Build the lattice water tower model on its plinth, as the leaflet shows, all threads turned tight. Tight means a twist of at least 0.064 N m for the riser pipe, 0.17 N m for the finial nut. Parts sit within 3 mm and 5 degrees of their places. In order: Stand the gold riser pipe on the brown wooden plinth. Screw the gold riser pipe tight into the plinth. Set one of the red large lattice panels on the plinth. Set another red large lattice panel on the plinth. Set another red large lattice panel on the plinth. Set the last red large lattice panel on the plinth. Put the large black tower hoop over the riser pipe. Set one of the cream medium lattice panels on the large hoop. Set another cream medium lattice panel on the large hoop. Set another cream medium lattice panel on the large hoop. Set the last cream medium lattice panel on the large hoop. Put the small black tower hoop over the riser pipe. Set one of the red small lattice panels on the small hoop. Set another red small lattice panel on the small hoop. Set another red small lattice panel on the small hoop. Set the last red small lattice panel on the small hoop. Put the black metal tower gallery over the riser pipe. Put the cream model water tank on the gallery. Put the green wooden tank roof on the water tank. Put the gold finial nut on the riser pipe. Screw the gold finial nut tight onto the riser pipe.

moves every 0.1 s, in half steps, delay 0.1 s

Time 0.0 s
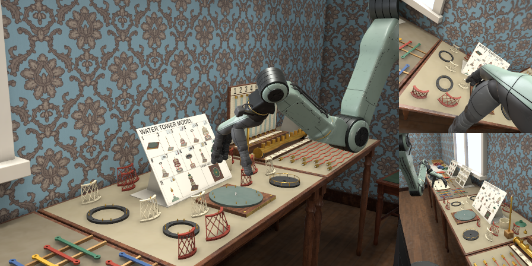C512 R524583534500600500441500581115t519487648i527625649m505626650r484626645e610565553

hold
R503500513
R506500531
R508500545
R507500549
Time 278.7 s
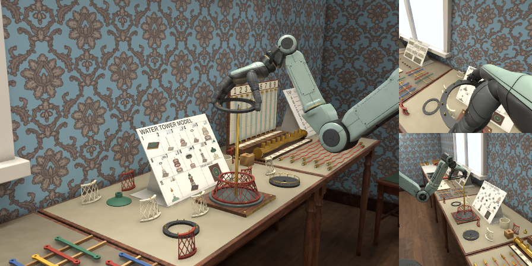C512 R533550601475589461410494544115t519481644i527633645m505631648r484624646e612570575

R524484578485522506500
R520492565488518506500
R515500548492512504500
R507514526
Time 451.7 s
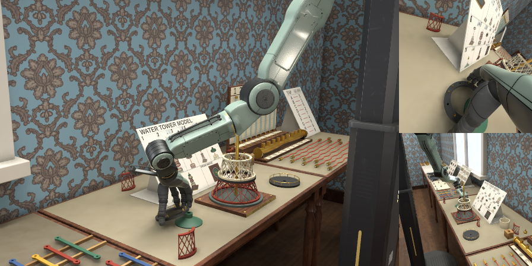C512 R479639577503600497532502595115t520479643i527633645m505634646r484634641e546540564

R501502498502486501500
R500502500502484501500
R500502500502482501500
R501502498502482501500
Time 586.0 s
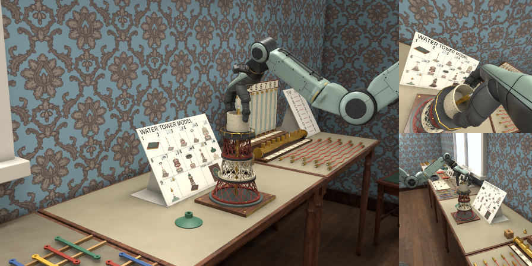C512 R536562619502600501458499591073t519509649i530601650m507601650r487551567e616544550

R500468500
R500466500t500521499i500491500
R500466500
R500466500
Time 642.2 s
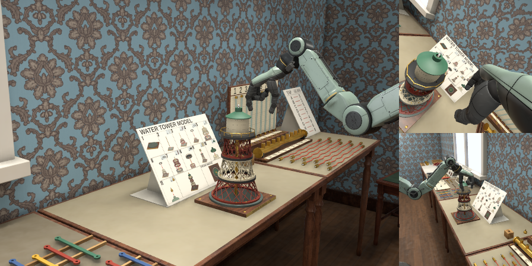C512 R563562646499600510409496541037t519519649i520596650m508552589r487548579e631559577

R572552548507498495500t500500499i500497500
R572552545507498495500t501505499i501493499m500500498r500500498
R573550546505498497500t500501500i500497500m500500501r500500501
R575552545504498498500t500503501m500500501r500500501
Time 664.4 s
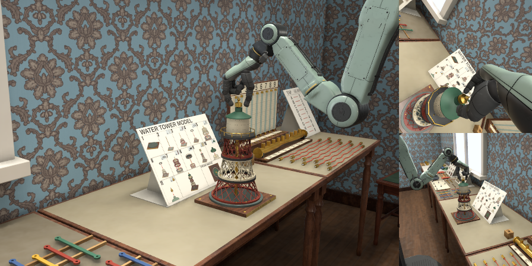C512 R536552619508599514407502537020t520528649i520584650m508552589r487548580e612548561

R502502504484502510500
R502500501488500506500
R500498500492500504500
hold
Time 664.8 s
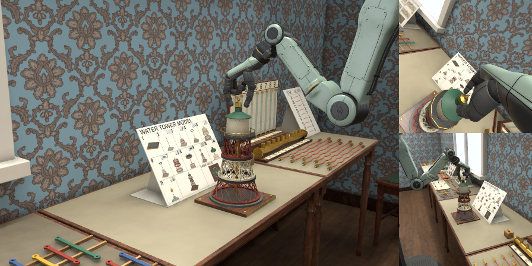C512 R536552619501600502407500537020t520528649i520584650m508552590r487548580e612548563

hold
Rt500502500i500497500
Rt500505500i501494500
Rt500505500i501494500
Rt500505500i501494500
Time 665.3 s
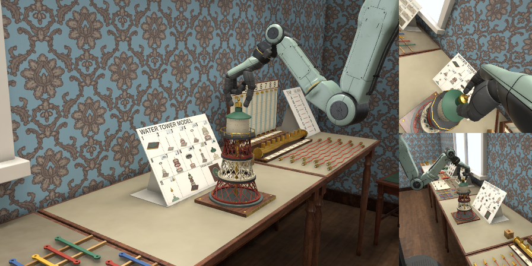C512 R536552619500600500407500538017t520530649i520582650m508552590r487548580e612548563

Rt500504500i500494500
Rt500504500i500494500
Rt500504500i500498500
Rt500503499i501495498m500500499r500500499
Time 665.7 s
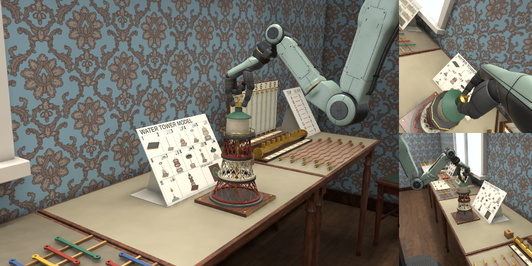C512 R536552619500600500407500538009t520535649i521575651m508552590r487548580e612548563

Rt500506498i501492497m500500497r500501497
Rt501509497i502488496m500500496r500500496
Ri501489497m500500496r500500496
Rt501510497m500500496r500500497
Rm500500496r500500497
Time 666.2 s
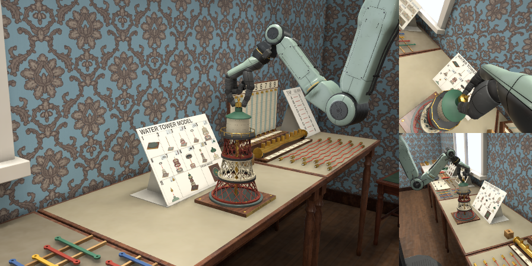C512 R536552619500600500407500538008t520536648i521574650m508552586r487548576e612548563

Rm500500496r500500497
Rt501509498m500500496r500501497
Rm500500496r500501497
hold
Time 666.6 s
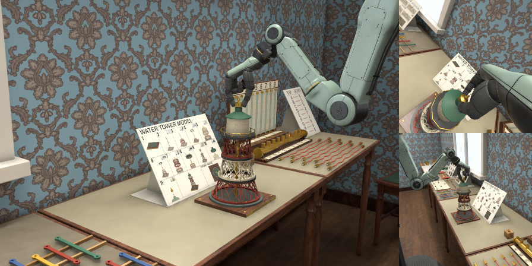C512 R536552619500600500407500538008t520536648i521574650m508553580r487549571e612548563

Rm500501497r500501497
hold
hold
Rm500501499r499501499
hold
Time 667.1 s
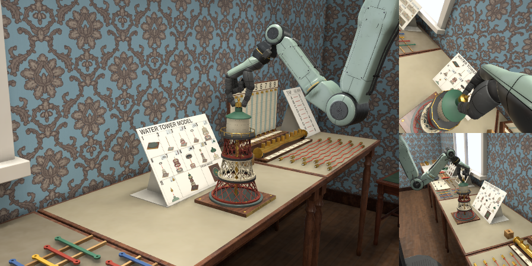C512 R536552619500600500407500538009t520536648i521574650m508554576r486551568e612548563

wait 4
Ri501491498m500500501r500500501
Rt500499500i500501500m500500502r500499502
Rt500495500i501505500m500500503r500499503
Rt495496500i505503500m500500503r500499503
Rt489500500i511500500m500500503
R500502500t485506500i514494500m500500503r500500502
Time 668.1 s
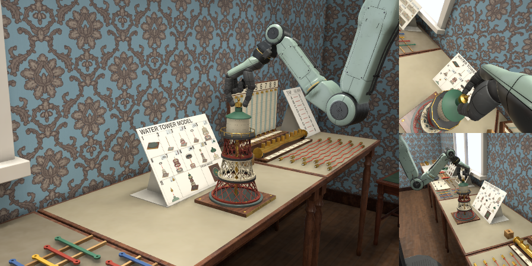C512 R536552619500600500407500538014t519533648i523578650m508554579r486550571e612548563

Rt487508500i512492500r500500502
R500500500t495509500i505492499m500500502
Rt503510499i497490498
Rt509511499i494489497r500500501
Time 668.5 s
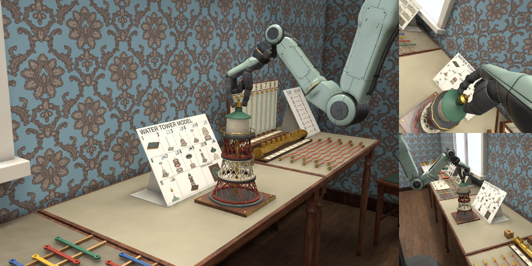C512 R536552619500600500407500538003t503540649i538570650m508554582r486550573e612548563

Rt510507500i494492498m500500501
Rr500500501
Rt509506499i495493497
Rt510506498i495493497
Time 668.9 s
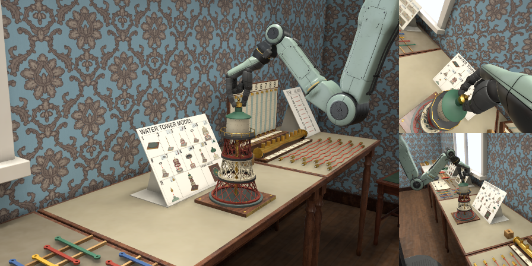C512 R536552619500600500407500538000t507542649i534568650m508554583r486550574e612548563

Rt511506497i494493496
Rt512507497i494493496
Rt511508497i494492496m500500501r500500501
Rt511510497i495491497
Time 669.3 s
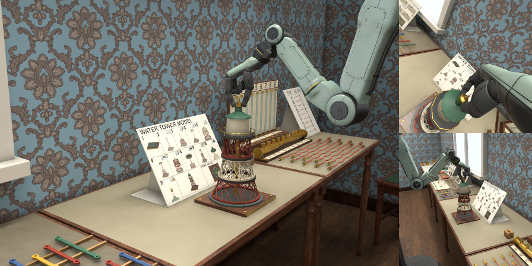C512 R536552619500600500407500538006t513538648i528572650m508554583r486550574e612548563

Ri496490497
Rt504499500i497501500
Rt502497500i499503500
Rt501495500i500505500
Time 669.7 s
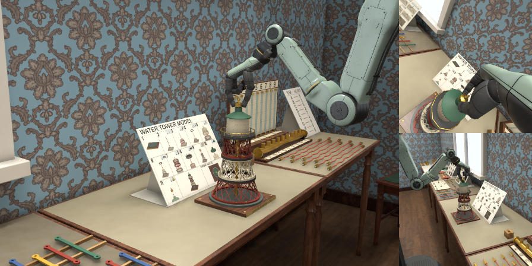C512 R536552619500600500407500538010t519536649i521575650m508554584r486550575e612548563

Rt497496500i502503500
Rt491499500i508500500
Rt486505500i513495500
Rt486509500i514492500
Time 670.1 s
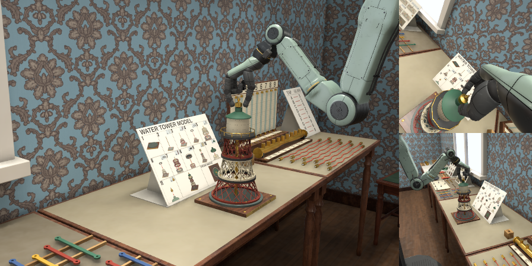C512 R536552619500600500407500538015t516532649i524578650m508554584r486550575e612548563

Rt491509500i508492500
Rt500509499i500491498
Rt507511499i494489497
Rt510511499i494489497
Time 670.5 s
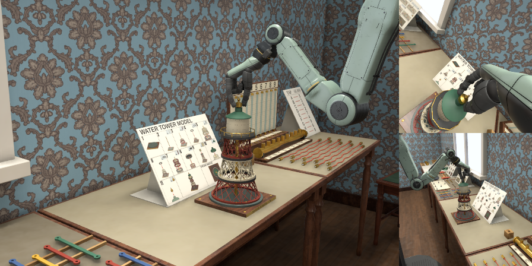C512 R536552619500600500407500538000t504543648i536567650m508554584r486550575e612548563

Rt509506500i495492498
Rt510505499i496493497
Rt511505499i495493497
Rt511506498i494493496
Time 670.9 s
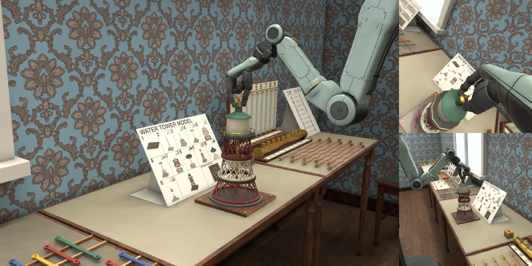C512 R536552619500600500407500538000t507542649i534568650m508554584r486550575e612548563

Rt511507498i493493497
Rt512508497i493492496
Rt512509497i494491496
Rt511510497i495490497
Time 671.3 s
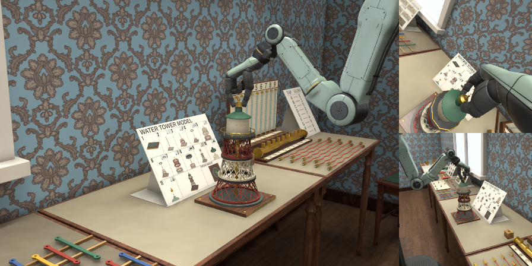C512 R536552619500600500407500538006t512538649i527572650m508554584r486550575e612548563

Rt509511497i498490497
Rt503498500i498502500
Rt501495500i500504500
Rt499495500i501504500
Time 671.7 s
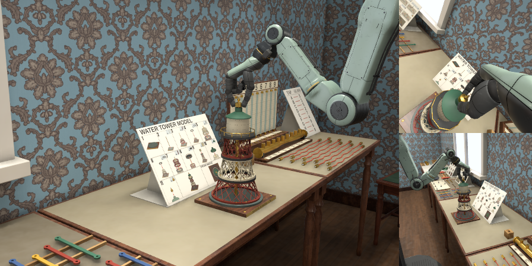C512 R536552619500600500407500538010t520535649i521575651m508554584r486550575e612548563

Rt494498500i506502500
Rt487503500i511498500
Rt484507500i514494500
Rt489509499i511492499
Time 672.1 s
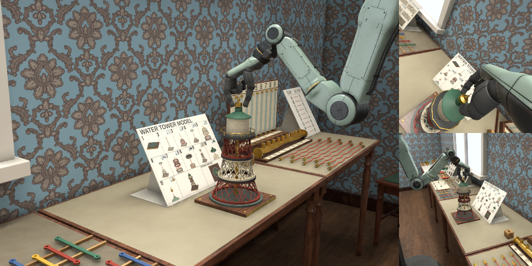C512 R536552619500600500407500538014t513533649i527577651m508554584r486550575e612548563

Rt497509499i504491499
Rt505510499i497490498
Rt509511499i493489497
Rt510506500i494492498
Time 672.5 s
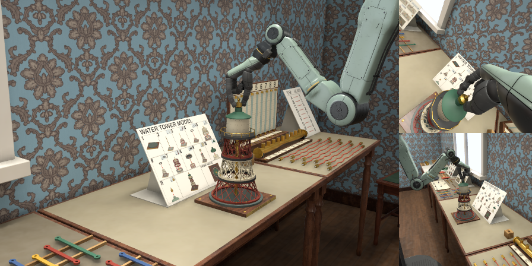C512 R536552619500600500407500538000t505543648i536567650m508554584r486550575e612548563

hold
Rt510506499i495493497
Rt510506498i494493496
Rt511507498i494493496
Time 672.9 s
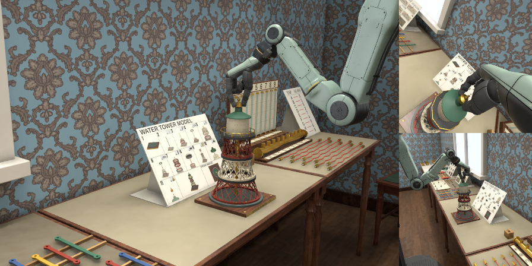C512 R536552619500600500407500538001t508541649i533569651m508554584r486550575e612548563

Rt512508497i494492496
Rt512509497i495492497
Rt511510497i495491497
Rt509511497
